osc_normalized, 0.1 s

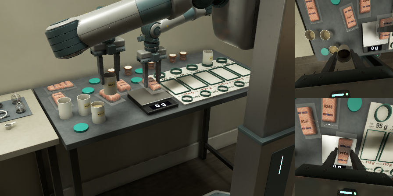R 430 203 74, 0 0 -100, -2 -100 0, 50. L 362 438 175, 0 0 -100, 0 -100 0, 54. Base. Camera -828 911 761, 78 -42 -47, -48 -88 -1

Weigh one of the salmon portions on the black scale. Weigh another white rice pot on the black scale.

[-0.011, 0.016, -0.042, -0.004, 0.004, 0.007, 0.53, 0.000, 0.000, 0.000, 0.000, 0.000, 0.000, 0.28, 0.000, 0.000, 0.000]
